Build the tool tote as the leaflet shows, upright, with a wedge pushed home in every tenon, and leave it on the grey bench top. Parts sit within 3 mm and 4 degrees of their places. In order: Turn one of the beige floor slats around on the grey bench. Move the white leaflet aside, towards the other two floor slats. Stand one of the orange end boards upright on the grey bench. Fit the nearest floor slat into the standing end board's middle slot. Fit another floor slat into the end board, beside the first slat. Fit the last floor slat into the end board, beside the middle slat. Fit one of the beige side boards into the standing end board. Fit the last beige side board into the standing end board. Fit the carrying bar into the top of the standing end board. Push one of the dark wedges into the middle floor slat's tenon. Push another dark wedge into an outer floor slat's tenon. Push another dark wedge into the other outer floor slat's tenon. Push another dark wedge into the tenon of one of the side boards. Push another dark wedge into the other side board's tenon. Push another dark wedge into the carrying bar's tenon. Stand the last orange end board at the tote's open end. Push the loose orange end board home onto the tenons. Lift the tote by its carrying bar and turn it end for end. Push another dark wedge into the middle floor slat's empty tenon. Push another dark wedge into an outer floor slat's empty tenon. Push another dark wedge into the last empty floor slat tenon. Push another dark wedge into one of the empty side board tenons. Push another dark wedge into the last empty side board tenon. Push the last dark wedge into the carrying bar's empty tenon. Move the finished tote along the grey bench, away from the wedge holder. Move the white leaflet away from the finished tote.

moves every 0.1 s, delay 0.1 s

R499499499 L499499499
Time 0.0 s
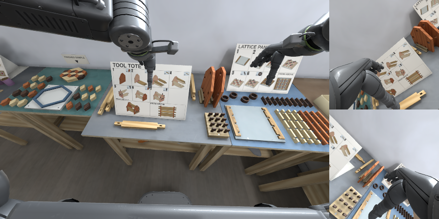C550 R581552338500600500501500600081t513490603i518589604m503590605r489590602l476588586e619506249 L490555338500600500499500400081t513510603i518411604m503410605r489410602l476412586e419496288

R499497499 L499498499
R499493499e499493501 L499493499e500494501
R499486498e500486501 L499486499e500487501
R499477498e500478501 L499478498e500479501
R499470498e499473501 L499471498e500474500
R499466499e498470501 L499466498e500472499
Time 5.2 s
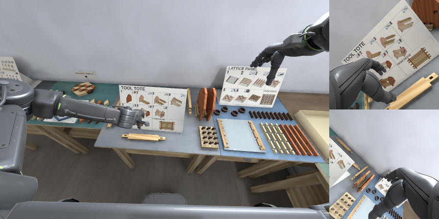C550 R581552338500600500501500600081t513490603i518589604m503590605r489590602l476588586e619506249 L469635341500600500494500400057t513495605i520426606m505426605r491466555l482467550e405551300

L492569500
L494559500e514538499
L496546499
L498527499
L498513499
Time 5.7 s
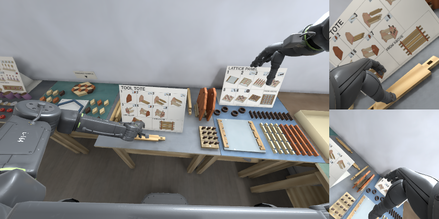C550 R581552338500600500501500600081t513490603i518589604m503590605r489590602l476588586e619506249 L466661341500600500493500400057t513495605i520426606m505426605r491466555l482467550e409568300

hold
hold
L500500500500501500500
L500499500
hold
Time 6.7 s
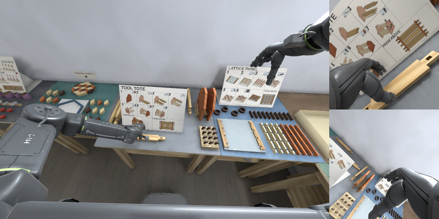C550 R581552338500600500501500600081t513490603i518589604m503590605r489590602l476588586e619506249 L466666341500600500492500400057t513495605i520426606m505426605r491466555l482467550e410571299

L499521499
L500519499e510511500
L500513498
hold
hold
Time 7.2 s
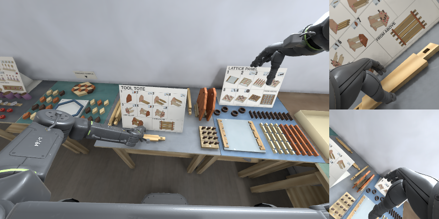C550 R581552338500600500501500600081t513490603i518589604m503590605r489590602l476588586e619506249 L466674341500600500492500400057t513495605i520426606m505426605r491466555l482467550e414577299

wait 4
L499499499
hold
hold
Lt500499500m500501500
Lt500495500i500504500m500505500
hold
Li500504500m500505500
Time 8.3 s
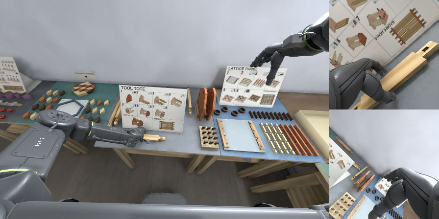C550 R581552338500600500501500600081t513490603i518589604m503590605r489590602l476588586e619506249 L466675341500600501492501400052t513493605i520428606m505428605r491466555l482467550e414577299

Lt500496500i500504500m500505500
Lt500496500i500504500m500505500
Lt500496500i500504500m500505500
Lt500496500i500505500m500505500
Lt500496500i500505500m500505500
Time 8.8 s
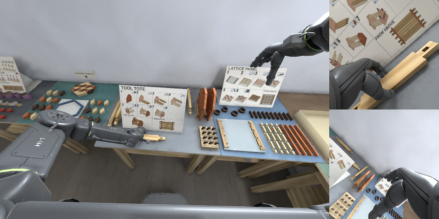C550 R581552338500600500501500600081t513490603i518589604m503590605r489590602l476588586e619506249 L466675341500600501492501400040t513487605i520434606m505436605r491466555l482467550e414577299

Lt500496500i500506500m500505500
Lt500501500i500506500m500501500
Lt500498499i500502499m500502499
Lt501484497i499506499m500507498r500500499l500499499
Lt502471492i499511497m500512496r500500497l500500498
Lt503466489i498515496m499515494
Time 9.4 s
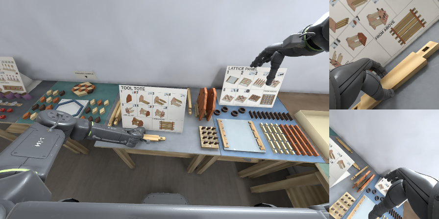C550 R581552338500600500501500600081t513490603i518589604m503590605r489590602l476588586e619506249 L466675341500600501492501400033t513485604i520439605m506439605r491466554l482467549e414577299

Li499516495m499516494l501500498
Lt503468489i498517495m499517494r500500498l501500498
Lr500500498
Lr500500498l500500498
hold
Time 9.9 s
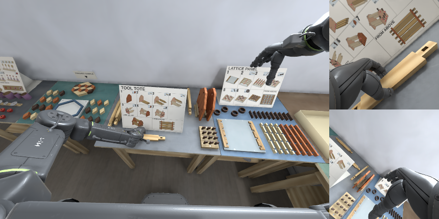C550 R581552338500600500501500600081t513490603i518589604m503590605r489590602l476588586e619506249 L466675341500600501492501400032t513484604i519439605m505440605r492466551l483467546e414577299

Lr500500498l500500498
Ll501501500
Lt503467488
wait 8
L499490499
L499480499
L500465497
L501453494e484470503
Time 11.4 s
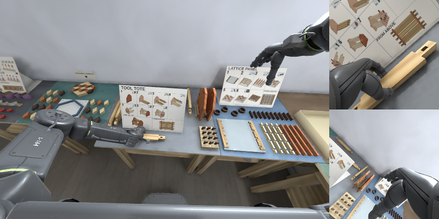C550 R581552338500600500501500600081t513490603i518589604m503590605r489590602l476588586e619506249 L466672341500600501492501400032t513484604i519439605m505440605r492466549l483468545e413576299

L502442491e482464502
L502436488e481461500
L503433486e481459498
L504432484e482460496
L505433481e484461495
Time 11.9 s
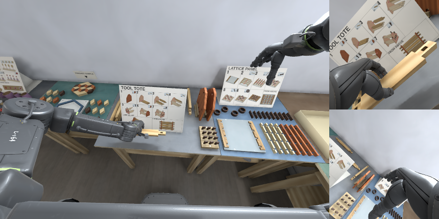C550 R581552338500600500501500600081t513490603i518589604m503590605r489590602l476588586e619506249 L467650338500600501493501400032t513484604i519439605m505440605r492466549l483468545e405562299

L506438478e486466494
L507455473e493479496
L507475470e498489499
L506490476e501497501
hold
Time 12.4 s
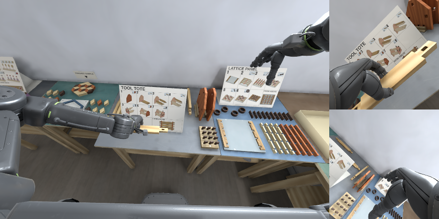C550 R581552338500600500501500600081t513490603i518589604m503590605r489590602l476588586e619506249 L470629329500600501493501400032t513484604i519439605m505440605r492466549l483468545e400551297

hold
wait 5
L499499498
hold
hold
hold
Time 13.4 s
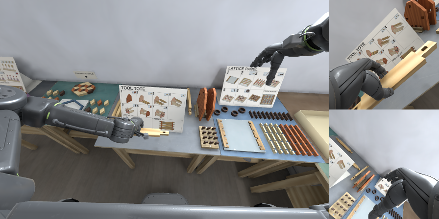C550 R581552338500600500501500600081t513490603i518589604m503590605r489590602l476588586e619506249 L471628326500600501492501400032t513484604i519439605m505440605r492466549l483468545e400551297

B501502501
L500500499 B504506503
B508513506
B512520510
B515527513
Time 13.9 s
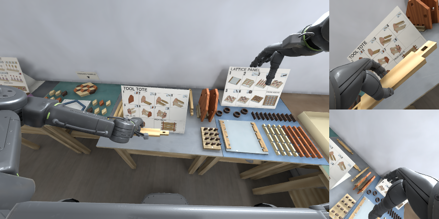C550 R580552338499600500501500600081t513490603i518589604m503590605r489590602l476588586e619506249 L470628326500600501492501400032t513484604i519439605m505440605r492466549l483468545e400551298

B519534516
B522540518
B525545521
B528549524
B530553526
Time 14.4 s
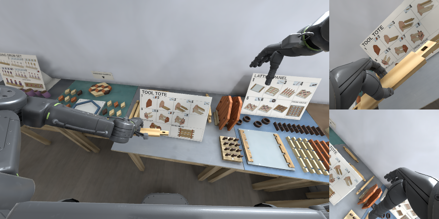C550 R580552338500600500501500600081t513490603i518589604m503590605r489590602l476588586e621506247 L470628326500600501492501400032t513484604i519439605m505440605r492466549l483468545e403551296

B532557527
B533560528
B534561529
L498499498 B535562529
B535562529
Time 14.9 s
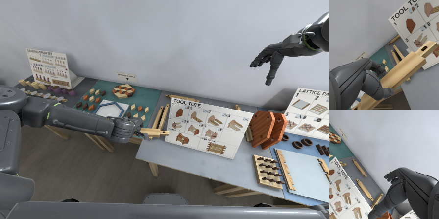C551 R581552338500600500501500600081t513490603i518589604m503590605r489590602l476588586e623506245 L471628325500600501492501400032t513484604i519439605m505440605r492466549l483468545e405551296

B534562529
B533560529
B532557527
B530554526
B528551524
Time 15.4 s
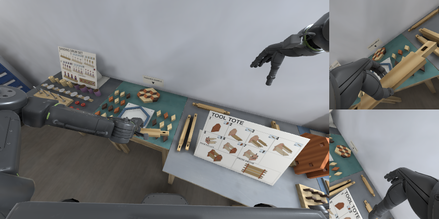C551 R581552337500600500501500600081t513490603i518589604m503590605r489590602l476588586e623506245 L471628325500600501492501400032t513484604i519439605m505440605r492466549l483468545e405551296

B526546522
B523540519
B520534516
B516528513
B513522511
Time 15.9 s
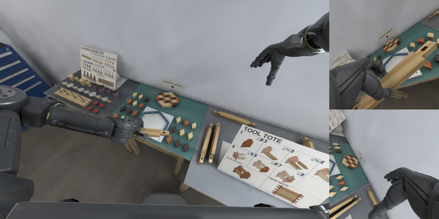C551 R581552337500600500501500600081t513490603i518589604m503590605r489590602l476588586e622506246 L471628325500600500492501400032t513484604i519439605m505440605r492466549l483468545e403551296

B509515508
B505508504
hold
hold
hold
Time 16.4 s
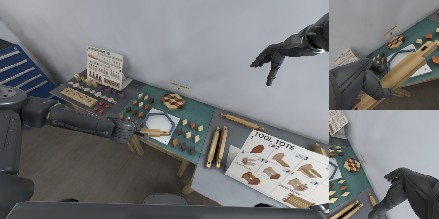C550 R581552337500600500501500600081t513490603i518589604m503590605r489590602l476588586e620506248 L471628325500600501492501400032t513484604i519439605m505440605r492466549l483468545e401551297

hold
hold
hold
hold
hold
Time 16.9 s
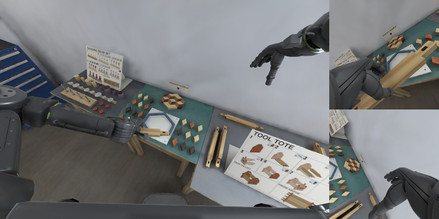C550 R581552338500600500501500600081t513490603i518589604m503590605r489590602l476588586e619506249 L471628325500600501492501400032t513484604i519439605m505440605r492466549l483468545e401551297

hold
hold
Rr500499500
Ri501500500m501500500r500483501l501493503
Ri502500500r501456489l503469505
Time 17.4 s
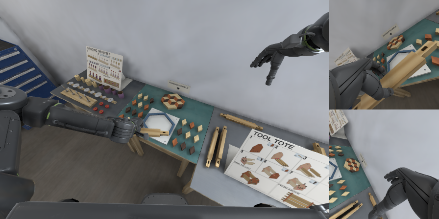C550 R581552338500600500501500600081t513490603i518589604m503590605r489589602l476588586e619506249 L471628326500600501492501400032t513484604i519439605m505440605r492466549l483468545e400551297

Rm502500500r502447464l506449489
Rr502464455l505454464
Rr501487466l505477460
Rl501497476
Rr500500496l499501492
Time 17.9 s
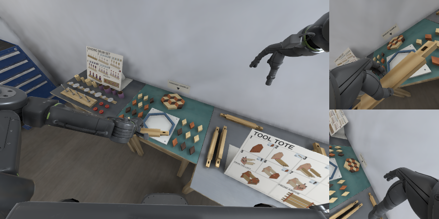C550 R581552338500600500501500600081t513489603i520589604m505590605r491534558l482533553e619506249 L471628325500600501492501400032t513484604i519439605m505440605r492466549l483468545e401551297

R500499497t500502501i500495501m500497500r500500498
R505499489499501500500t500508501i500489501m500492500l500500498
R512499478497503500500t500511501i500486501m500488500
R521499463494505500500t500512501i500488500m500488500
R528499451492507500500t500512500i500489500m500488500e517527465
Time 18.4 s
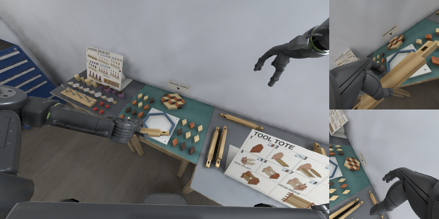C551 R583552334500600498503502600067t513498605i520576606m505580605r491534556l482533550e621508246 L471628325500600500492501400032t513484604i519439605m505440605r492466549l483468545e401551297

R532500443491508501500t500512500i500489500m500488500e513524456
R534501441490508501500t500511500i500489500m500488500e503509448
R536504442490508501500t500511500i500489500m500488500e490490442
R539509445489509501500t500510500i500494500m500490500e482482442
R544520454489510501500t500509500i500495500m500495500e484488453
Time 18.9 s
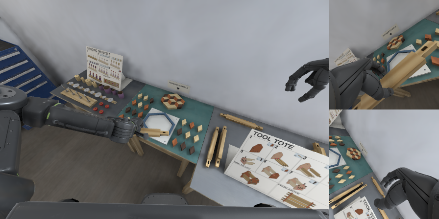C550 R596553313497599487513513598033t513515605i520560606m505562605r491534556l482533550e624515228 L471628326500600501492501400032t513484604i519439605m505440605r492466549l483468545e400551297

R548530466490510501500t500504500m500497500e490497470
R551540479490509501500t500500499e498503487
R552547489490509502500t500505499i500497499m500496499r500500499e503505501
R551550495490509502500t500501500i501500500m500499500r501500500
R550552497490509502500i500501500r501500500
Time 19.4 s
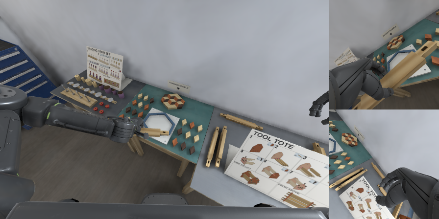C550 R618569302491596473526529592020t513523604i520555605m505556605r492534555l482533550e622514217 L471628326500600501492501400032t513484604i519439605m505440605r492466549l483468545e400551297

R549551498491509502500r500500501
R549552497491509501500r499500500
R549552497491509502500
R549552497491509502500
R548553497492509502500
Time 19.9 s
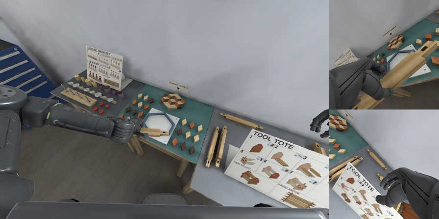C550 R635587302484592463534540585022t513522605i520557605m505556605r491534556l482533550e626520224 L471628326500600501492501400032t513484604i519439605m505440605r492466549l483468545e400551297

R544552496492508502500
R531547493494506501500
R518539490
R507525491
R502512493500501499500
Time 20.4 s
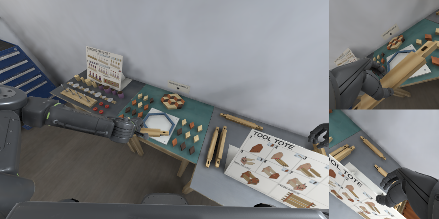C550 R649607299477587457540549578022t513522605i520557605m505556605r491533555l482533550e630531232 L470628325500600501492501400032t513484604i519439605m505440605r492466549l483468545e400551297

hold
hold
R499500499
hold
hold
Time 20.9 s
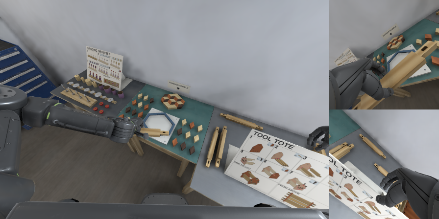C550 R649609299477587457541548578022t513522605i520557605m505556605r491533555l482533550e630531232 L471628326500600501492501400032t513484604i519439605m505440605r492466549l483468545e400551297

hold
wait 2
R498498498
hold
R498498498
hold
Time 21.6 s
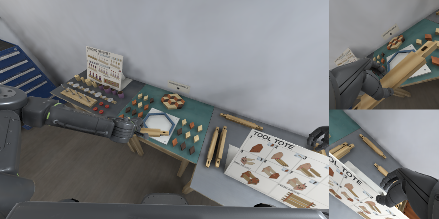C550 R649608299478588457541548578022t513522605i520557605m505556605r491533555l482533550e630531232 L471628326500600501492501400032t513484604i519439605m505440605r492466549l483468545e400551297

hold
R496507494
R494516490
R493521488
R493520489
R495513492
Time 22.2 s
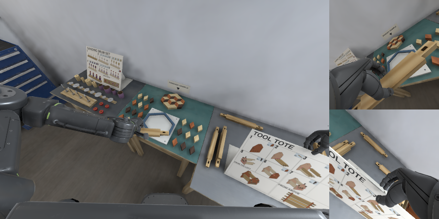C550 R648613296478587457541548578022t513522605i520557605m505556605r491533555l482533550e630531232 L471628326500600501492501400032t513484604i519439605m505440605r492466549l483468545e400551297

hold
hold
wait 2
Rt500505500i500495500m500495500
hold
Rt500505500i500494500m500495500
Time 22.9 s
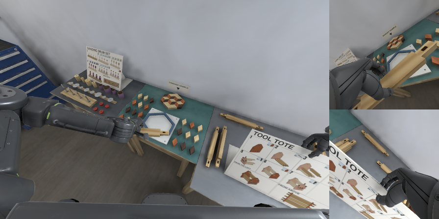C550 R647616295477587457541548578021t513523605i520556605m505556605r491533555l482533550e630531232 L471628326500600501492501400032t513484604i519439605m505440605r492466549l483468545e400551297

Rt500505500i500494500m500495500
Rt500505500i500494500m500495500
Rt500505500i500494500m500494500
Rt500505500i500494500m500494500
Rt500505500i500499500m500494500
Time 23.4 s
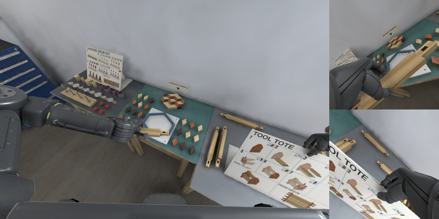C550 R647616295477588457541548578003t513531605i520547606m505547606r491533555l482533550e630531232 L471628326500600501492501400032t513484604i519439605m505440605r492466549l483468545e400551297

Ri500501499m500499499
R499499498t500508497i499493497m499496497r500500499
Rt501515493i498490496m499492495r500500498l500500498
Rt502520490i497487495m499488494r500500497l501500498
Rm499489494
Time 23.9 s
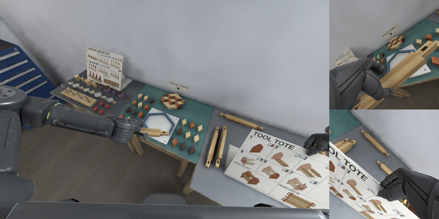C550 R647616295477587457540548578000t513534605i521545606m505545605r491533555l482533549e630531232 L471628326500600501492501400032t513484604i519439605m505440605r492466549l483468545e400551297

Rr500500498l501500498
Rr500500498l501499498
hold
Rt503520491m501490495
hold
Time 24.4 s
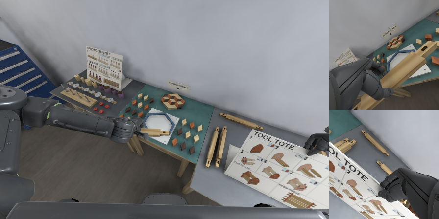C550 R647616295477588457541548578000t512534604i520544606m503544605r492533551l483532546e630531232 L471628326500600501492501400032t513484604i519439605m505440605r492466549l483468545e400551297

hold
hold
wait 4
R498491498
R497484496
R496477495
